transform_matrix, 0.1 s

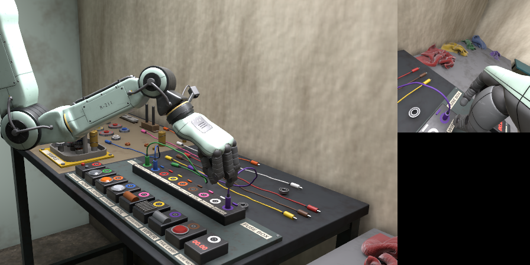R 197 -546 117, 20 -12 -97, -32 -94 5, 11, tips 19 35 149, 21 77 150, 8 53 89, -13 48 80. Base. Camera -654 -830 476, 89 36 -27, 38 -93 2
matrix: 0.925 -0.324 0.197 0.197 -0.306 -0.945 -0.118 -0.546 0.225 0.049 -0.973 0.117; gripper: 0.011; thumb: 0.019 0.035 0.149; index: 0.021 0.077 0.150; middle: 0.008 0.053 0.089; ring: -0.013 0.048 0.080
base: 0.000 0.000 0.000

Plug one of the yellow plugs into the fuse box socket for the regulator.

matrix: 0.974 -0.183 0.130 0.191 -0.169 -0.979 -0.115 -0.546 0.148 0.090 -0.985 0.160; gripper: 0.009; index: 0.021 0.076 0.150; ring: -0.013 0.048 0.079
